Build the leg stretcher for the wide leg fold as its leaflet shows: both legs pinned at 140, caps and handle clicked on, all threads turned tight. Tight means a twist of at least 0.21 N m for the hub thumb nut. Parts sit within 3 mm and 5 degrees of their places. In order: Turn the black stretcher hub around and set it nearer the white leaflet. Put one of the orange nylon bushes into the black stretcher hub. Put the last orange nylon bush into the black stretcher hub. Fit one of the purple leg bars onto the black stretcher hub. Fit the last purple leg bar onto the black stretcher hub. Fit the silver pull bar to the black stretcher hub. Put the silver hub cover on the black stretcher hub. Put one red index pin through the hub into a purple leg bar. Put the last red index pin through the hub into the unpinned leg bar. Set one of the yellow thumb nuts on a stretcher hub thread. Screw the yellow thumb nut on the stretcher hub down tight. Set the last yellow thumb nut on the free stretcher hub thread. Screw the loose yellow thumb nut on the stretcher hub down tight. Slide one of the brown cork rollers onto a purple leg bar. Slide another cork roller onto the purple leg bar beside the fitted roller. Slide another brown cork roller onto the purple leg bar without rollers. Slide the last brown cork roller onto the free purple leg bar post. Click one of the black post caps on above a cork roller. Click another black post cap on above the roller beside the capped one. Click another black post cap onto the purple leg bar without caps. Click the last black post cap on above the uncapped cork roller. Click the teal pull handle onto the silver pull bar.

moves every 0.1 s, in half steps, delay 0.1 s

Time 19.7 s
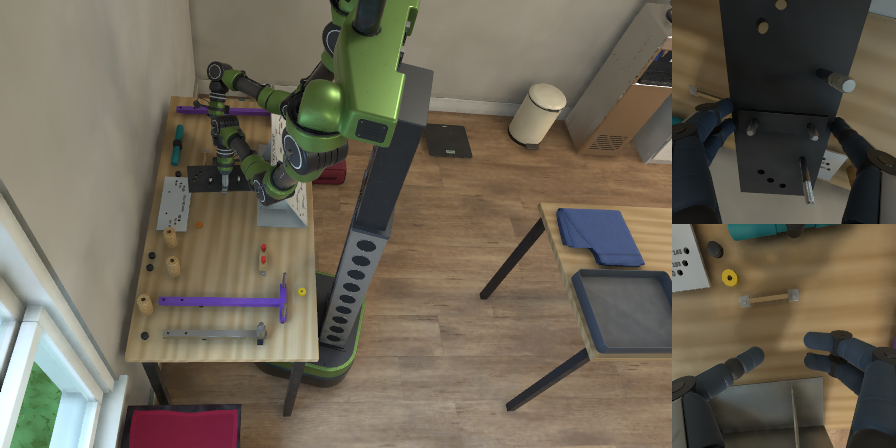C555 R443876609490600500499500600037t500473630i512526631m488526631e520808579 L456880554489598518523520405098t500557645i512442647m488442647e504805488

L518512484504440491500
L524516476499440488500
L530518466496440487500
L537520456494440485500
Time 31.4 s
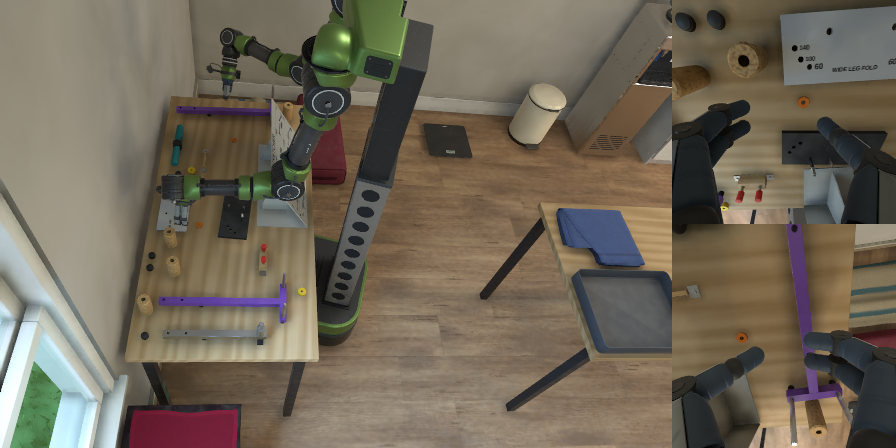C555 R448876660490600500498500600037t500473630i512526631m488526631e525808630 L430880512500600500510500599070t500544644i512457646m488457645e514813502

R512522470501494498500 Lt500489485i500511485m500511485
R521542450501490496500 Lt500488486i500511486m500512486
R527558432500486494500 Lt500489489i500510489m500510490
R532574416500482492500 Lt500499500i500500499m500500499
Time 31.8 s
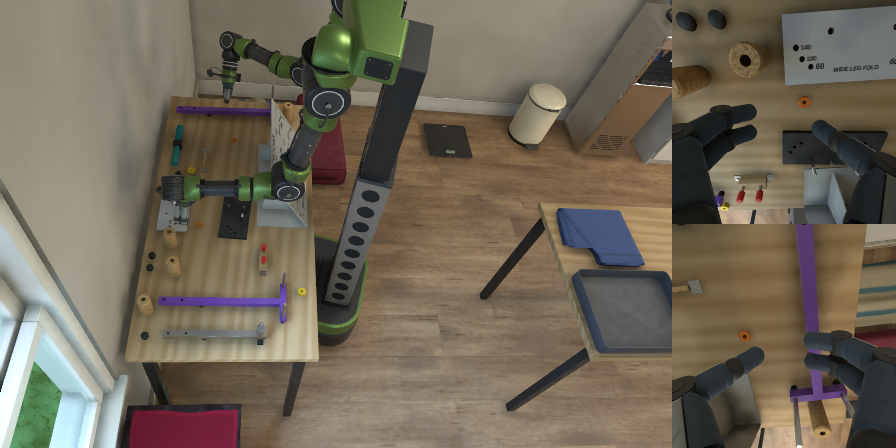C555 R449879656492600500496500600037t500473630i512526631m488526631e526809629 L430880512500600500510500599050t500534633i512467634m488468634e514813502

R536584407501480489500 Lt500491495i500506497m500506497
R537584411502482491500 Lt500496498i500503499m500503499
R532578422502484491500 Lt500487493i500510496m500510496
R525566441500488494500 Lt500501501i500501500m500500501
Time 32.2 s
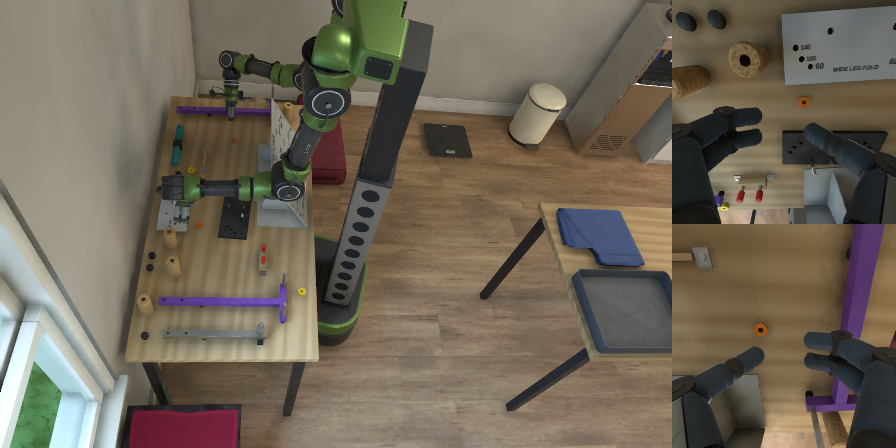C555 R454891642497600500486500599037t500473630i512526631m488526631e528810624 L430880512500600500510500599036t500526628i512473630m488473630e514813502

R518552460501490496500 Lt500503502i500499501m500499501
R512538476
R506526486
hold
